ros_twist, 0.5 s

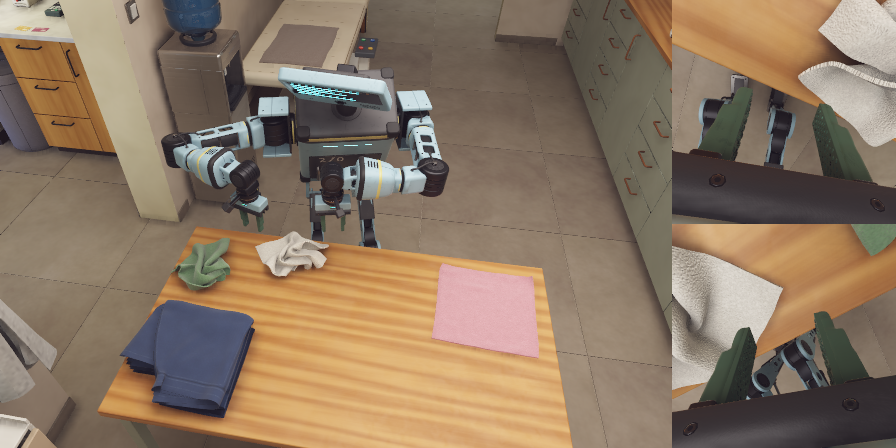R 392 -330 903, 0 0 -100, -53 -85 0, 48. L 424 -68 902, 1 1 -100, -4 -100 -1, 50. Base. Camera 1584 -149 2033, -72 6 -69, 8 100 0

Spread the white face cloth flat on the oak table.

right_twist: {linear: {x: 0.023, y: 0.006, z: -0.067}, angular: {x: 0.09, y: -0.05, z: 0.04}}
right_gripper: {position: 0.044}
left_twist: {linear: {x: 0.005, y: -0.044, z: -0.064}, angular: {x: -0.11, y: -0.01, z: 0.08}}
left_gripper: {position: 0.044}
cmd_vel: {linear: {x: 0.000, y: 0.000}, angular: {z: 0.000}}
